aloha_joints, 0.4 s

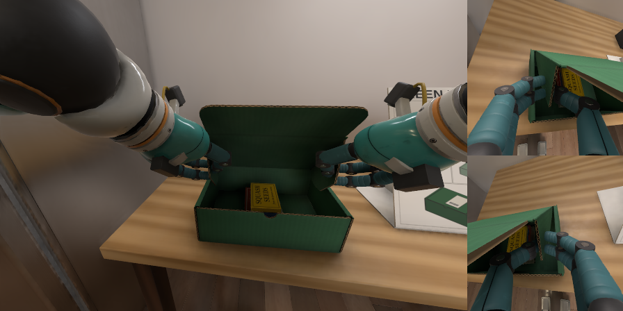R joints 69 62 -73 133 -153 71 9, 471 -123 132, 70 20 -68, 6 -97 -22, 0, tips 0 -10 142, 12 6 144, -12 4 144. L joints 63 54 -65 132 -155 80 4, 465 94 128, 70 -19 -68, -6 -97 22, 0, tips 0 9 142, 12 -6 144, -12 -4 144. Torso joints 480. Base. Head 8 23. Camera 200 13 271, 91 13 -39, 14 -99 0
[1.091, 0.939, -1.137, 2.312, -2.714, 1.389, 0.065, 0.00, 0.000, 0.009, 0.142, 0.012, -0.006, 0.144, -0.012, -0.004, 0.144, 1.204, 1.088, -1.271, 2.328, -2.677, 1.240, 0.149, 0.00, 0.000, -0.010, 0.142, 0.012, 0.006, 0.144, -0.012, 0.004, 0.144, 0.480, 0.000, 0.000, 0.000, 0.139, 0.401]

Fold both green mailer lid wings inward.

[1.098, 0.942, -1.131, 2.309, -2.697, 1.381, 0.057, 0.03, 0.000, 0.014, 0.143, 0.012, -0.009, 0.144, -0.012, -0.009, 0.145, 1.212, 1.092, -1.265, 2.327, -2.661, 1.234, 0.141, 0.03, 0.000, -0.014, 0.141, 0.012, 0.009, 0.143, -0.012, 0.009, 0.144, 0.480, 0.000, 0.000, 0.000, 0.137, 0.401]
